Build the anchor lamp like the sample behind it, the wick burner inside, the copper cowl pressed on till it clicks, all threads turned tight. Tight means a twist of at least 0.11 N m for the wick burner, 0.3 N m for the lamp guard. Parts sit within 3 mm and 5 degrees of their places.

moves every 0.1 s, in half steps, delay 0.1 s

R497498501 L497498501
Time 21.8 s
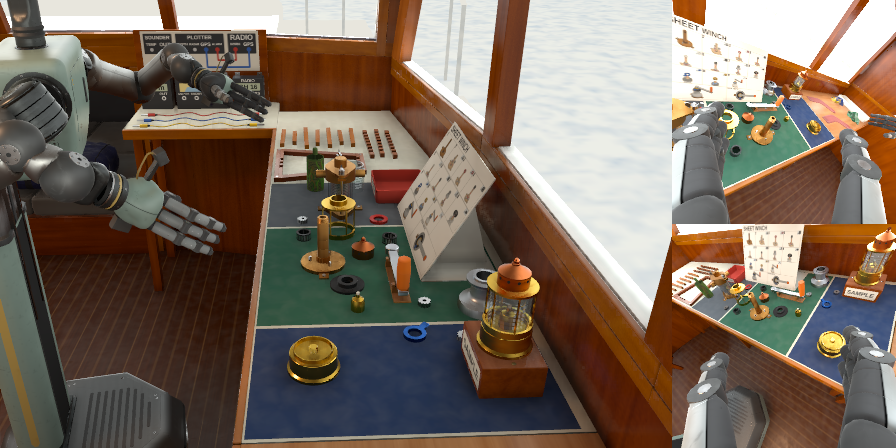C526 R437620505563555554558511420126t500425645i523574647m500574647r477574647e325613476 L444612651576525440452460422126t500576645i523426647m500426647r477426647e348626747

R497494501 L497494501
R497486501e500488500 L497486501e500488500
R497474501e500474500 L497476501e498476499
R497462501e500462500 L497464501e498464499
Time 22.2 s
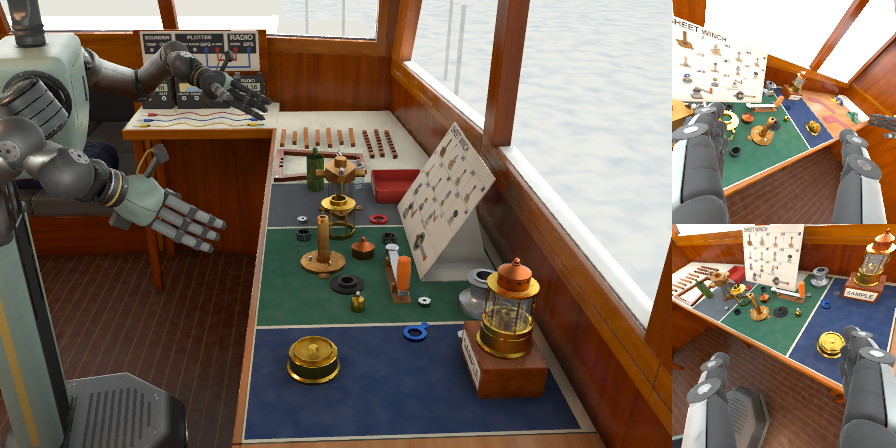C526 R437618505563555554558512420126t500425645i523574647m500574647r477574647e325612476 L444610651576526440452459422126t500576645i523426647m500426647r477426647e348625747

R495454502e500456500 L497454503e500456500
R497446503e503452499 L497444503e504450501
R497442501e503452497 L497444501e506450500
R497450501e503454499 L497452501e504456499
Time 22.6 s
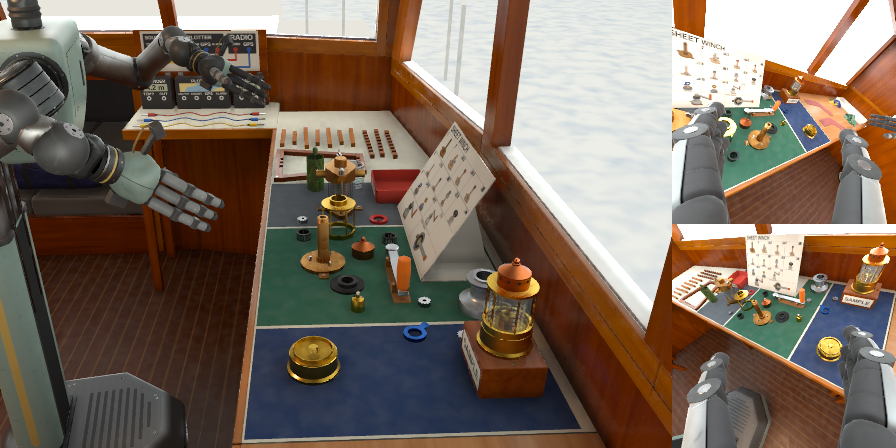C526 R437608505563555554558512420126t500425645i523574647m500574647r477574647e326603476 L444599651576525440452460422126t500576645i523426647m500426647r477426647e349615747

R497456501e500458500 L497456501e500460500
R497456501e500458500 L497456501e500458500
R497456501e500458500 L496456501e500458500
R497456501e500458500 L497458501e500458500
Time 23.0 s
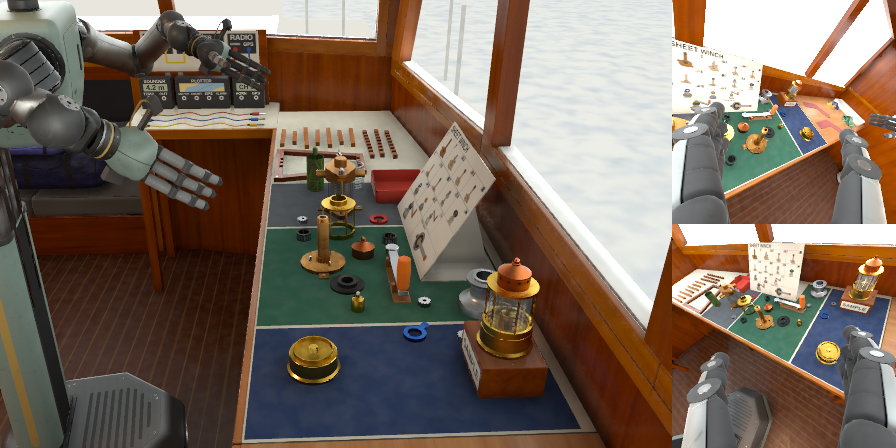C526 R437598505563555554558512420126t500425645i523574647m500574647r477574647e326593476 L444590651576526440452459422126t500576645i523426647m500426647r477426647e349606747

R497458501e500458500 L497458501e498460499
R497456501e500456500 L497456503e498458499
R497456501e500456500 L497456501e500458500
R497454503e500458500 L497456501e500458500
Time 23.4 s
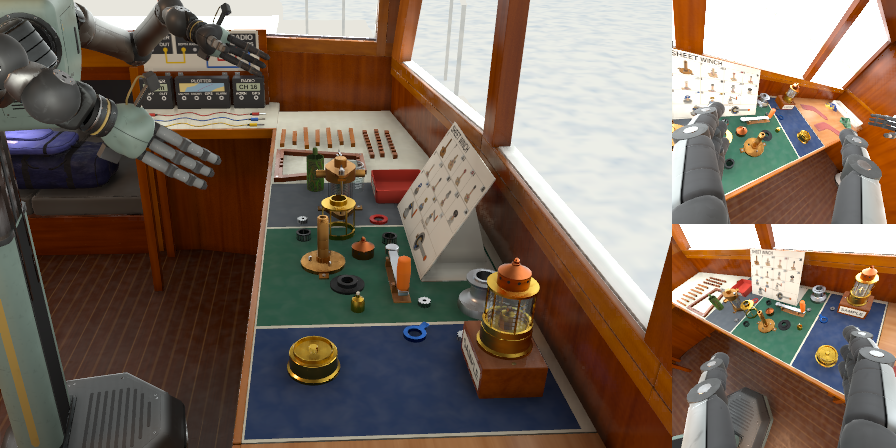C526 R437589505563555554558512420126t500425645i523574647m500574647r477574647e326584476 L444580651576526440452460422126t500576645i523426647m500426647r477426647e349596747

R497452503e500456500 L497454501e500456500
R497456501e500456500 L495456502e497456501
R497466501e497460501 L495466502e494462500
R496478501e497472503 L497478501e494476500
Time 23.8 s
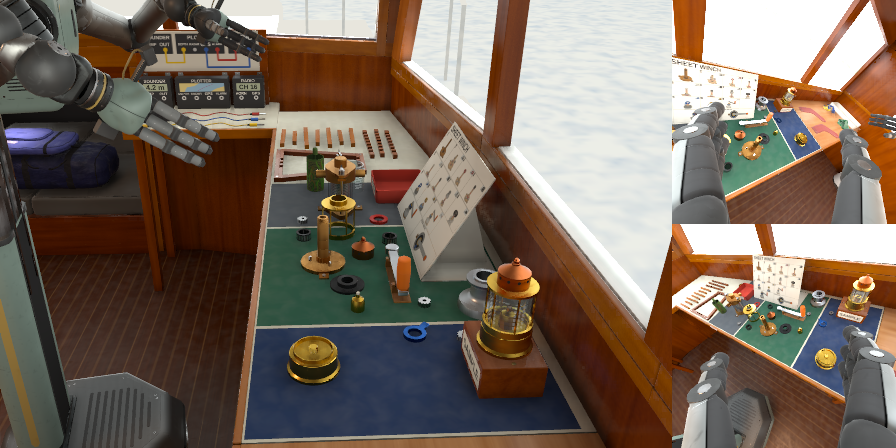C526 R437580505563555554558512420126t500425645i523574647m500574647r477574647e326574476 L444571651576526440452460422126t500576645i523426647m500426647r477426647e349587748

hold
hold
hold
hold
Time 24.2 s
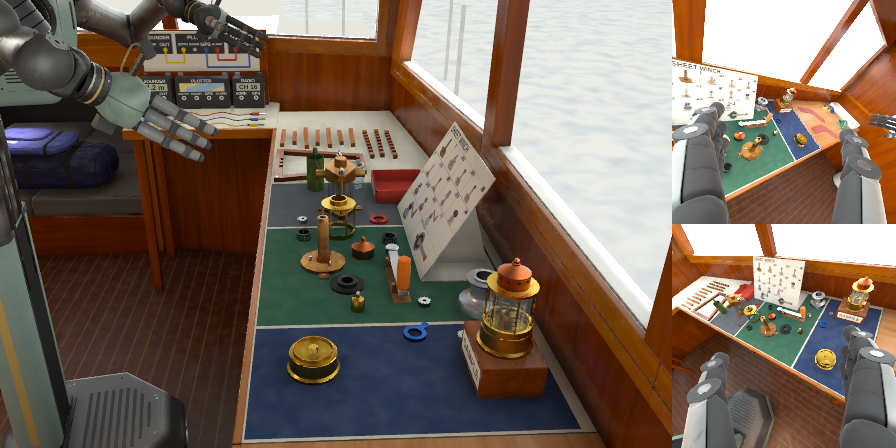C526 R437578505563555554558512420126t500425645i523574647m500574647r477574647e325571476 L444570651576526440452459422126t500576645i523426647m500426647r477426647e348584747

hold
hold
B503498494
B508493483
B513488470
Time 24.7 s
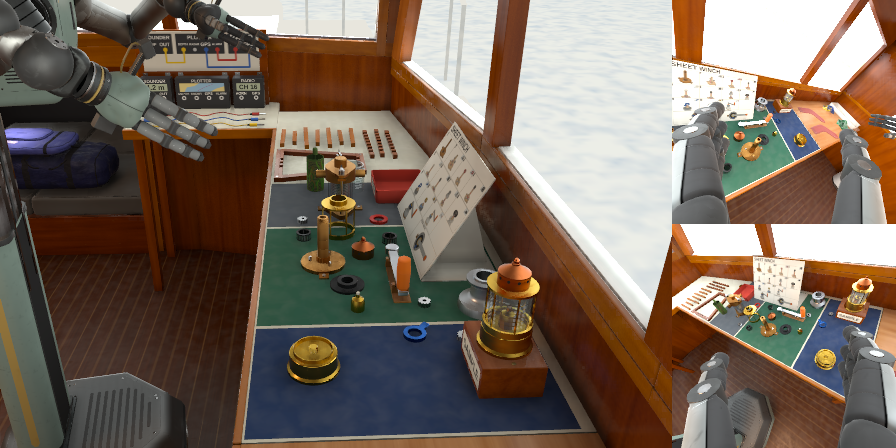C526 R436578504564555554558511419126t500425645i523574647m500574647r477574647e325571476 L444569650576525440452460422126t500576645i523426647m500426647r477426647e349583747

B518483459
B523479448
B527475440
R501500496 B529472434
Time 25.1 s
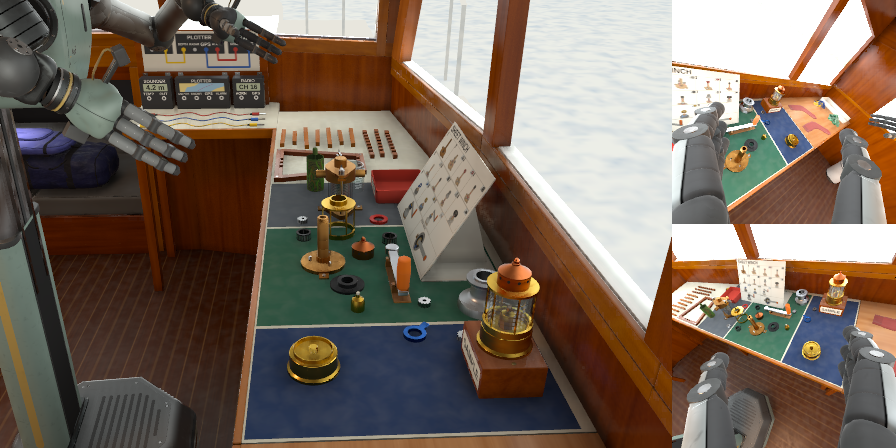C526 R431578486570555545548511413126t500425645i523574647m500574647r477574647e318571471 L457569630568525431443459429126t500576645i523426647m500426647r477426647e374584737

B531470428
B533468424
B533468424
B532469425
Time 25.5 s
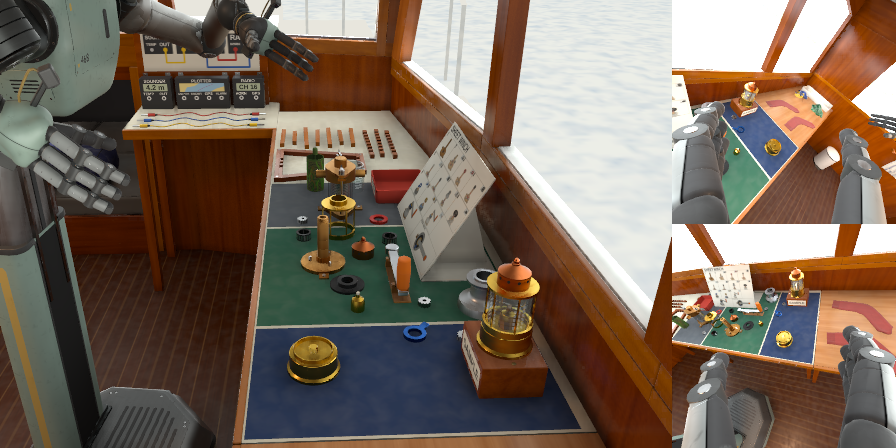C526 R418578454578555530528511405126t500425645i523574647m500574647r477574647e304571465 L474569590551526418429459443126t500576645i523426647m500426647r477426647e416583713

B530470428
B528473434
B526476441
B522479449
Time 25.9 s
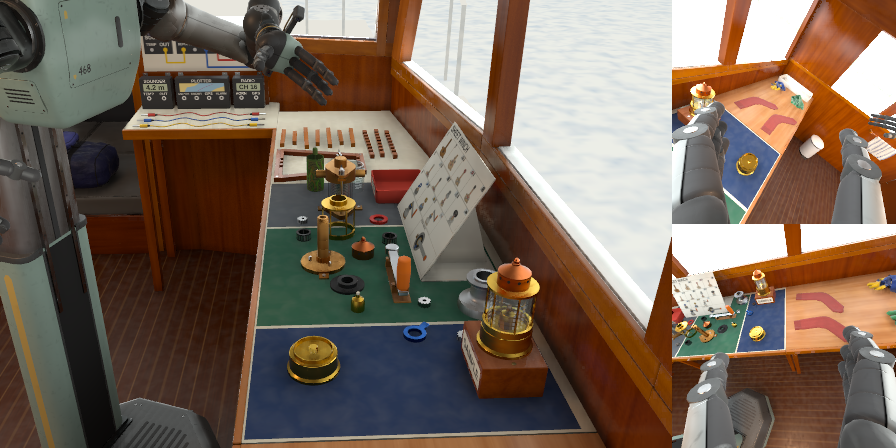C526 R398578426582555512507512401126t500425645i523574647m500574647r477574647e288571462 L482569546532526409418459459126t500576645i523426647m500426647r477426647e451583679

B518483458
B513488470
B508494482
hold
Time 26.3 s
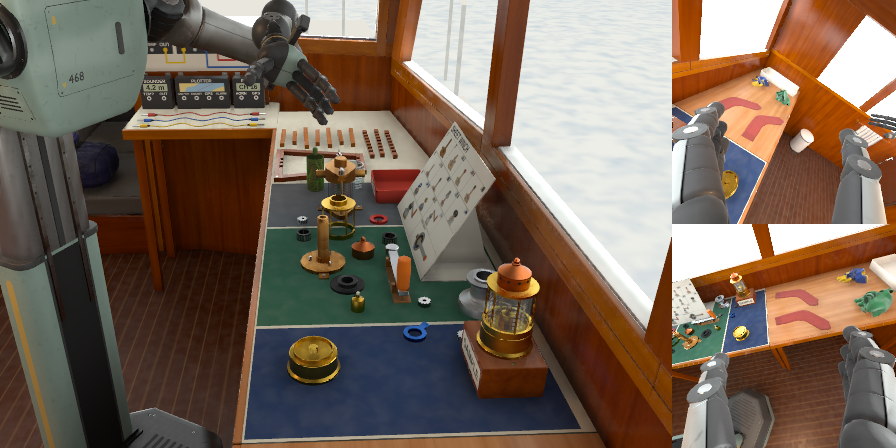C526 R382578411583555501494512401126t500425645i523574647m500574647r477574647e278571462 L481569519520526406413460470126t500576645i523426647m500426647r477426647e469583656

hold
hold
hold
hold
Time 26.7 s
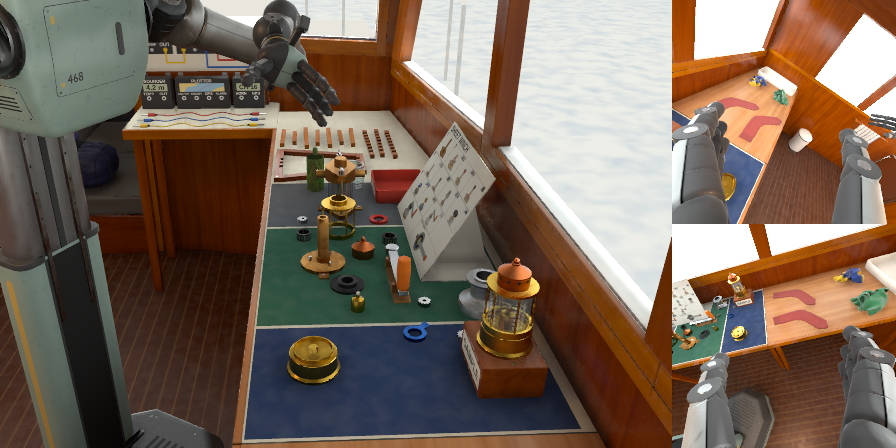C526 R381577412583555500493511401126t500425645i523574647m500574647r477574647e278571462 L481569519519525405413460471126t500576645i523426647m500426647r477426647e470583654

hold
hold
hold
hold
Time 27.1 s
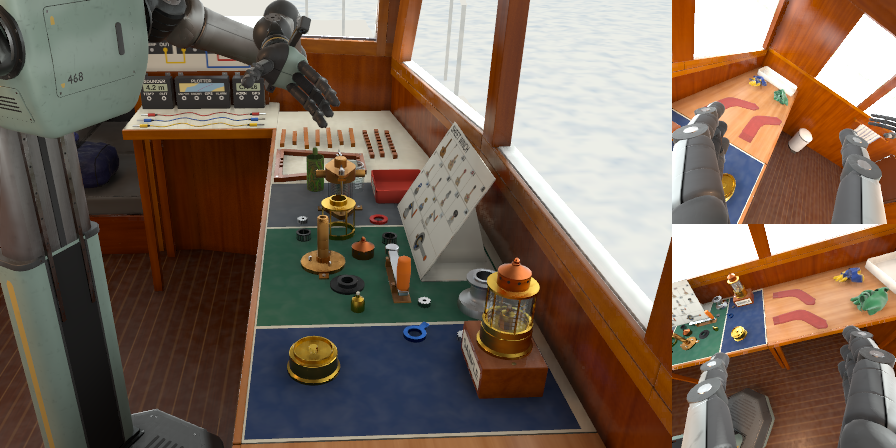C526 R381578410583555500493512401126t500425645i523574647m500574647r477574647e278571461 L481569517519526405413459471126t500576645i523426647m500426647r477426647e470583653

hold
R517512512499498497500t500502500i500498500m500498500r500498500e494492506 L501516503503498510500t500497500i500503500m500503500r500503500
R537532522t500506500i500494500m500494500r500494500e492494510 L503534499509494522500t500494500i500506500m500506500r500506500
R557550531498496495500t500509500i500491500m500491500r500491500 L504554495517488536500t500491500i500509500m500509500r500509500
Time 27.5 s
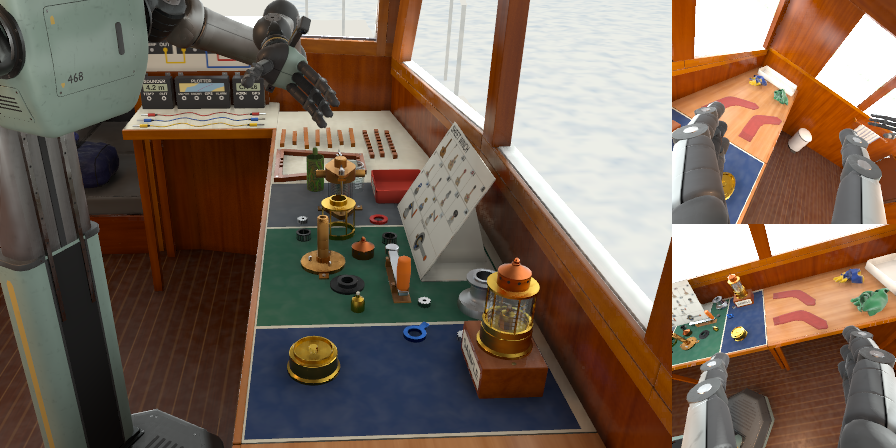C526 R383579412584555501493511401126t500425645i523573647m500573647r477573647e277570462 L481571518519527406415457471126t500575645i523427647m500427647r477427647e470584653

R575562540496494492500t500506501i500499500m500499500r500499500 L503570491524484545500t500490500i500510500m500510500r500510500
R585570543496492492500t500513503i500495502m500495502r500495502 L504580489531480549500t500490500i500511500m500511500r500511500
R583570542496492492500t500499500i500499500m500499500r500499500 L503578491533476550500t500492500i500511500m500511500r500511500
R579570545496494492500t500501498i500497499m500497499r500497499e522522480 L505574493535474544500t500493500i500511500m500511500r500511500
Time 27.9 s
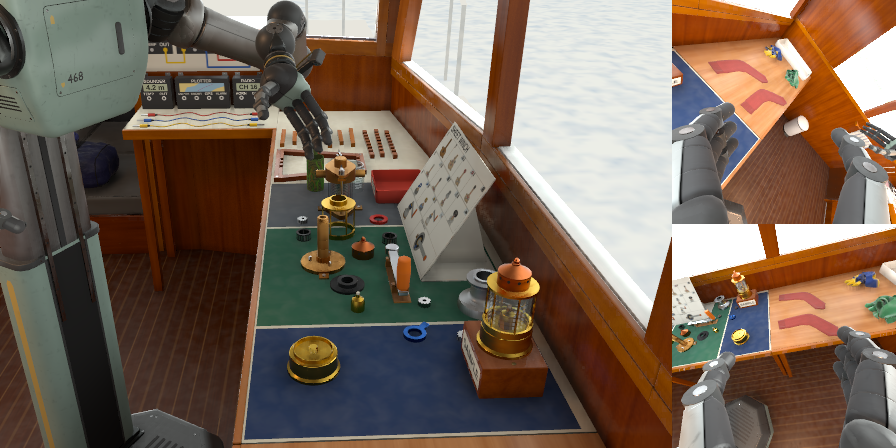C526 R398592419586552503498510400117t500433646i523568647m500568647r477568647e278573462 L483586516518548414436439453108t500564645i523438647m500438647r477438647e476583644

R575566546496494492500t500499498i500499499m500499499r500499499e525522477 L503564497535474538500t500494500i500511500m500511500r500511500e539458431
R571564546496494494500t500501499i500501499m500501499r500501499e527516471 L502554501531476532500t500494500i500511500m500511500r500511500e538440448
R565562544496496494500t500513502i500493501m500493501r500493501 L505544504527480525500t500493500i500511500m500511500r500511500e530438458
R556552539496496494500t500499500i500499500m500499500r500499500 L507540505524480521500t500492499i500511500m500511500r500512500e524448464
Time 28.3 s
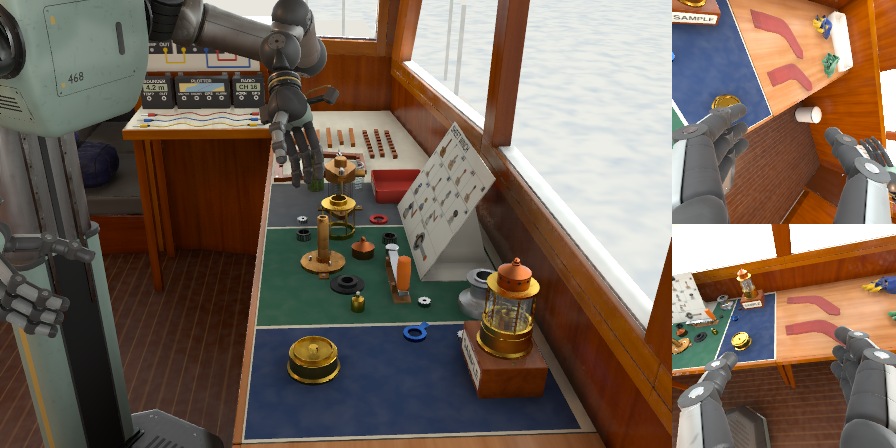C526 R415608428588548507503507400112t500435645i523565647m500565647r477565647e284577456 L484601515514572432467438429088t500557646i523451647m500451647r477451647e484575631

R547544536496496494500t500504501i500497501m500497501r500497501 L507540505523480519500t500491499i500505500m500505500r500505500e520446462
R538540531498496495500t500495498i500502499m500502499r500502499e525498471 L507542505525478519500t500490500i500505500m500505500r500505500e518450455
R533536527e529438442 L508544507527474520500t500490500i500503500m500503500e516452448
R532534524497498497500e548388413 L509550510529472521500t500494500i500500499m500500499r500501500e511452445
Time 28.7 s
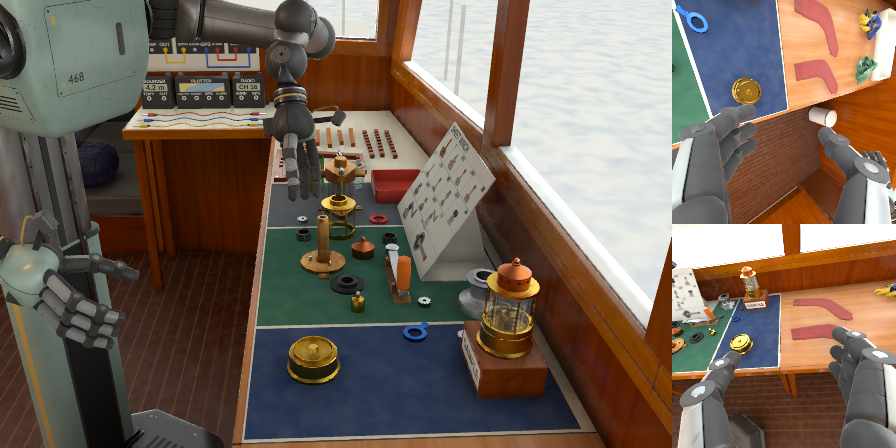C526 R426619436589544508507505400105t500439646i523562647m500562647r477562647e289578451 L485611515511585448488449415071t500549645i523460647m500460647r477460647e488563622

R532538530497496497500e573388407 L513552511531470520500t500495499i500504499m500504499r500505499e507454443
R537540534498498495500t500499500e598418416 L516556514532468518500t500500499i500501500m500501500r500501500e506458436
R542544538498498495500 L517558517533464516500t500497500
R543550545498496493500 L520564522533458514500t500495500i500502500m500502500r500501500e496464427
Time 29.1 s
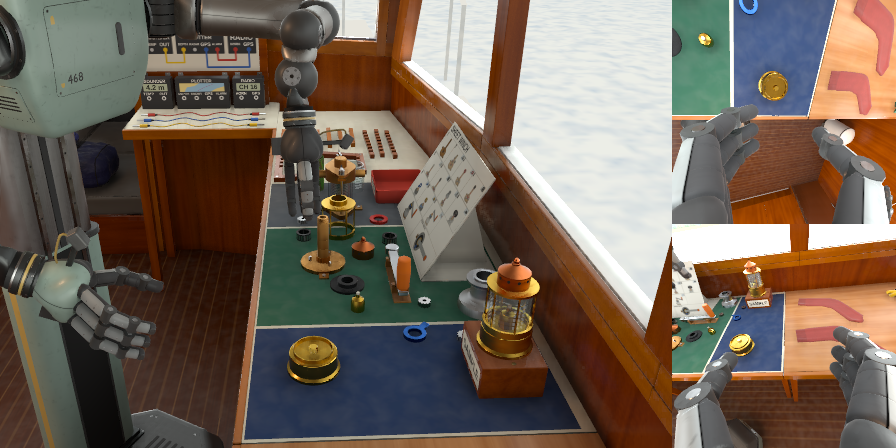C526 R434627441590543509509503400110t500436645i523563646m500563646r477563646e304556432 L488623518506595470515470406061t500542645i523463646m500463646r477464646e490554610

R546554548496496492500e634506450 L521570524533454514500t500485498i500507499m500507499r500507499e495454424
R548562555496496492500e627536467 L529574532528448510500t500498500i500500501m500500501r500499500e494470439
R552568563496496492500e614568485 L531580539520444505500i500498500m500498500r500498500e491490459
R552574569496494492500e593588501 L533580546510444501500t500504501e496510486
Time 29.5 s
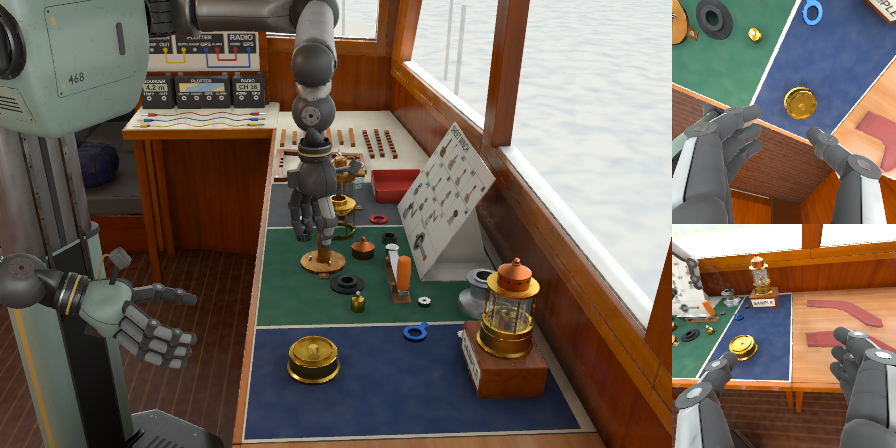C526 R444640451591539512513500401110t500435645i523563646m500563646r477563646e331557421 L493639523501600495550495413050t500534644i523467646m500467646r477467646e489547596

R552580576496494492500e579602516 L533580550502444501500i500498500m500498500e501534509
R548582579494496492500e577604528 L535580551500442500500
R544582579494496492500 L536576549498442499500
R541584581496494492500 L535576551498442499500
